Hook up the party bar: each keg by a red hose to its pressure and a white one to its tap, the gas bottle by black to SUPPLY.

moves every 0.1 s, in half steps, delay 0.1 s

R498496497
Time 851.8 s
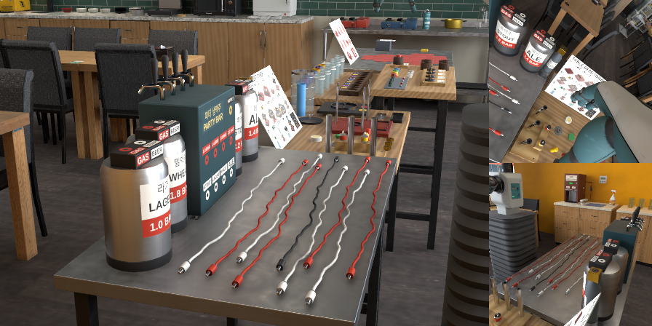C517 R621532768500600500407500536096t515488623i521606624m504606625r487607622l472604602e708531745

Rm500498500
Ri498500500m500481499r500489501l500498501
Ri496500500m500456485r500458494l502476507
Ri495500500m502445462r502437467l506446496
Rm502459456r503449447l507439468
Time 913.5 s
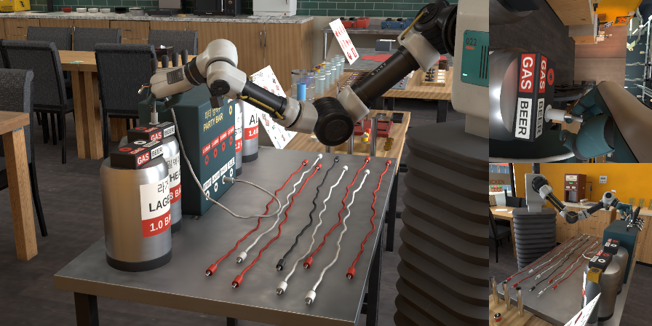C517 R445584631468568566407490465007t515533624i515566626m506543572r490540564l479539558e551590620

Rm500501503r500500501l500500501
R504492495t500498500i500498499r500500501l500500501
R510484479
R518474462i500497499
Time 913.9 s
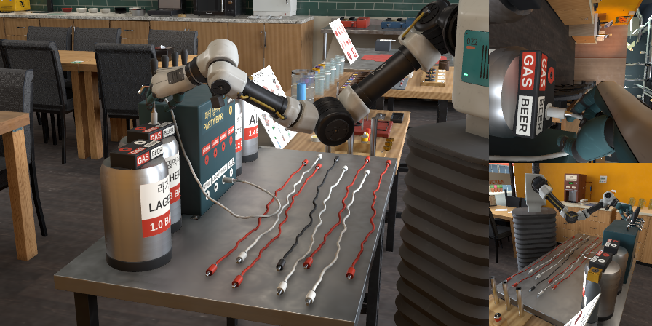C517 R445583631468567567407490466012t515529625i515568625m506544575r490540566l479539559e550590618

R525466454497498507500
R537460458494498516500i501491498m500499499
R560444486495502525500i501490498
R585444522500508524500i500495499
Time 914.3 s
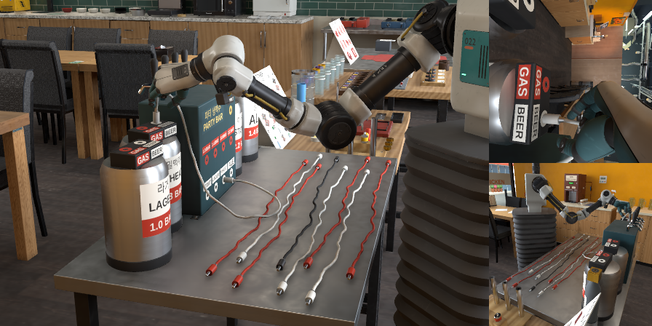C517 R450577623463566565408482466011t515528625i515565625m506544575r490540566l479539559e554594616

R600466551503514519500i500501501
R609490562506516516500
R610518563507518507500
R605536562510518501500
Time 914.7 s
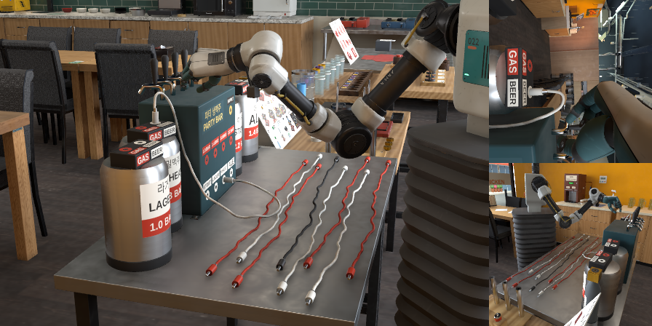C517 R472571634460559570408470474011t515528625i515565625m506543574r490540566l479539559e568603631

R590550562511516495500
R573558559510514491500
R550550546509512489500
R530536530507508493500
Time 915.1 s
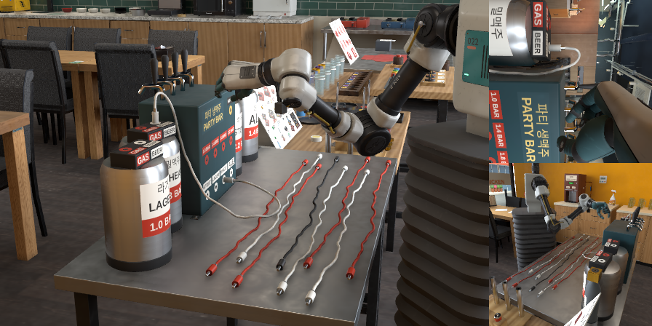C517 R489582647470555578405475481011t515528625i515565625m506543574r490540566l479539559e583603651

R513518513
R504504502501502497500
hold
hold
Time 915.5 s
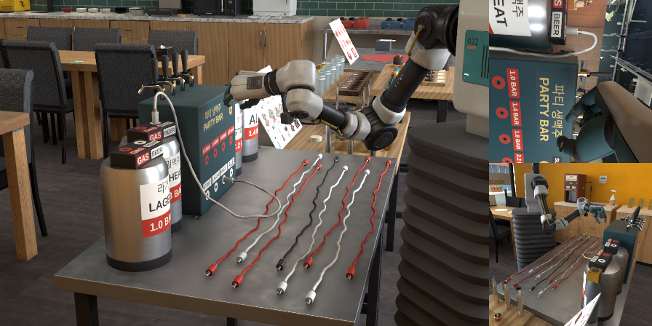C517 R492586650474554580404478484011t515528625i515565625m506543574r490540566l479539559e585603653

hold
hold
R501498497
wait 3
B500500496
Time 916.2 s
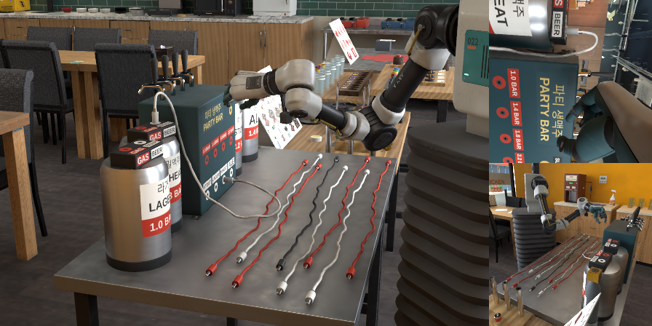C517 R492586650474554580404478484011t515528625i515565625m506543574r490540566l479539559e584603653

B500500484
B500500467
B499499451
B499499441
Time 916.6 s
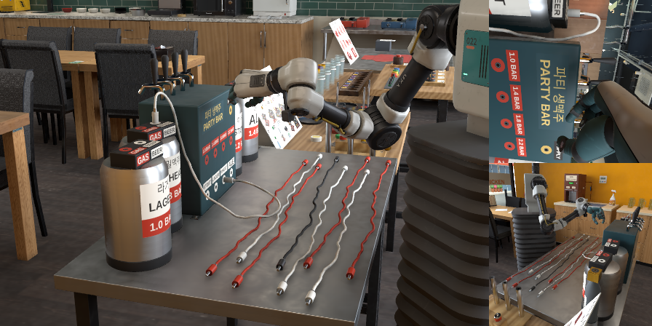C517 R499586663482554582403478493011t515528625i515565625m506543574r490540566l479539559e592603657

B499499435
B499500433
B499500438
B499500449
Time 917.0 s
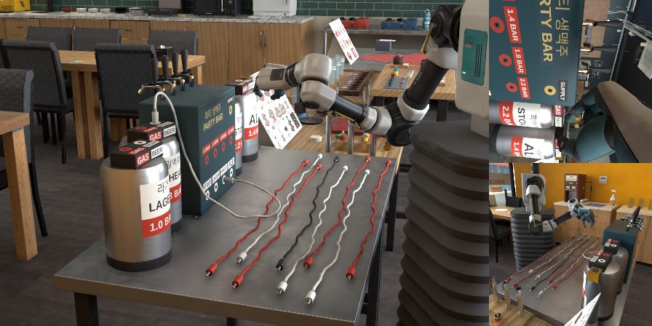C517 R519586688498554584403478512011t515528625i515565625m506543574r490540566l479539559e608603665

B500499463
B500499480
hold
hold
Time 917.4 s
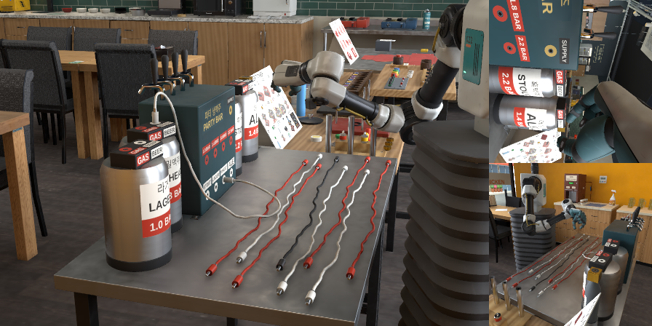C517 R527586697504554584404478519011t515528625i515565625m506543574r490540566l479539559e615603667

hold
hold
hold
hold
R504514514501502497500
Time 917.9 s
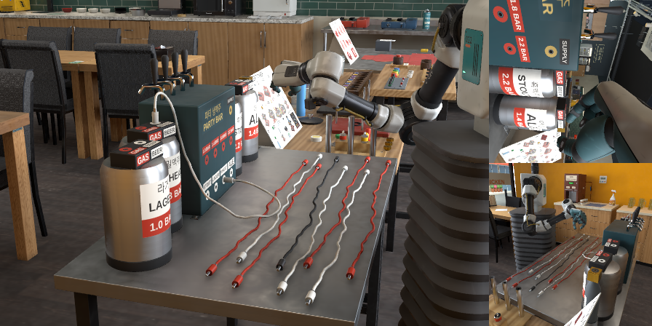C517 R527586696504554584404478518011t515528625i515565625m506543574r490540566l479539559e615603667

R508536533502506492500
R514562556501508487500
R520580573503510486500
R527590583500510486500
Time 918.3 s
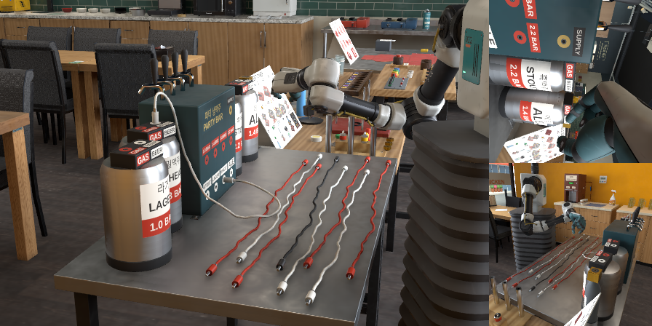C517 R529596706511553584404484523011t515528625i515565625m506543574r490540566l479539559e622597676

R530588584498510487500
R534588586495510489500
R536586586492508491500
R539584587490506492500
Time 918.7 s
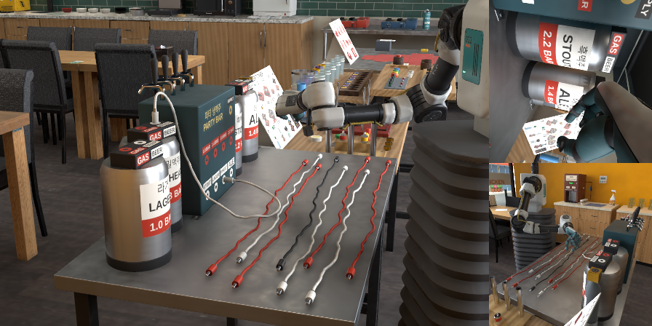C517 R536616724522554581405494530011t515528625i515565625m506543574r490540566l479539559e629589685

R543582585488504496500
R541582576483502500500
R538576564479500502500
R528560541480500506500
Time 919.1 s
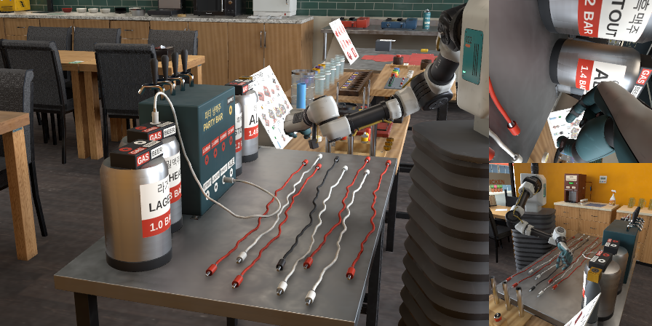C517 R545635742526562574406500533011t515528625i515565625m506543574r490540566l479539559e633582690

R517542522483500507500
R507520507
hold
hold
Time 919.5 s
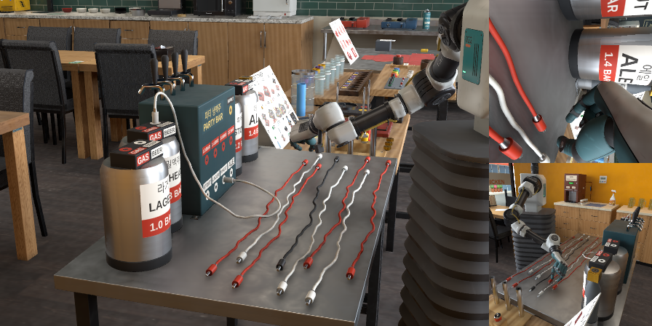C517 R548644747524569568406500533011t515528625i515565625m506543574r490540566l479539559e634581690

hold
hold
R499518503499500503500
R500540507499502503500
R501546504
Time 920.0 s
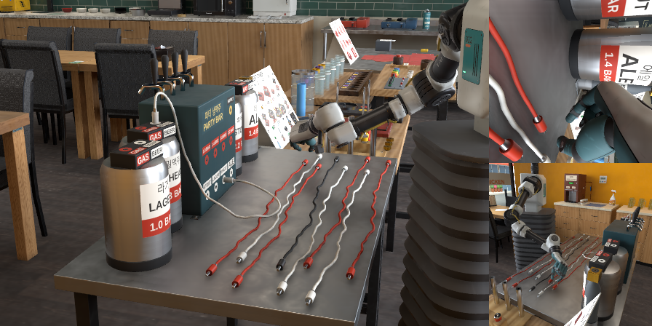C517 R548647747523570568406500533011t515528625i515565625m506543574r490540566l479539559e632586687

R500536500
R499526498
R499518498
R501508497
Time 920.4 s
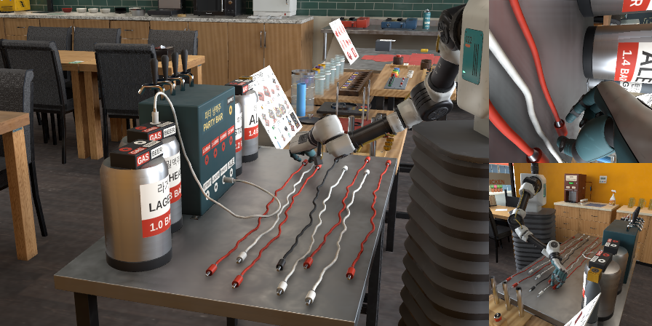C517 R548655748524570568406500534011t515528625i515565625m506543574r490540566l479539559e630592682

R502500499
hold
Rt501506500i500495500
hold
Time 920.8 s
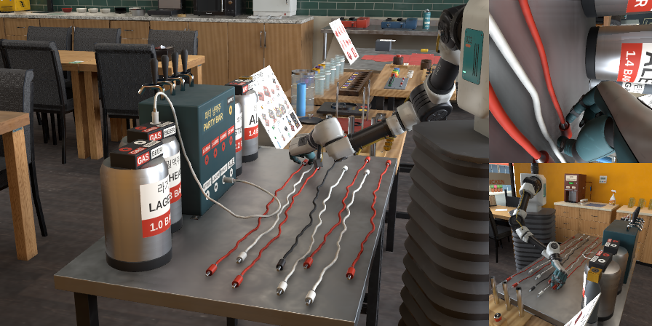C517 R548656748524570568406499534010t514529625i515565626m506543574r490540566l479539559e630592682

Rt501506500i501494500
Rt501506500i501494500
Rt501502499i501497499
Rt501508497i501492497m500500499r500500499l500500499
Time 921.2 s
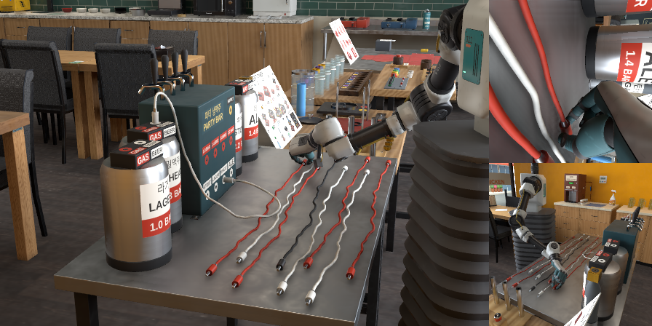C517 R548655748524570568406499534004t515533625i515561626m506543574r490540566l479539559e630592682

Rt501514495i502486495m500500497r500500497l501500497
Rt502517494i503483494
Rm500500497r500500497l501501497
R501490497m500500497r500500497l501501497
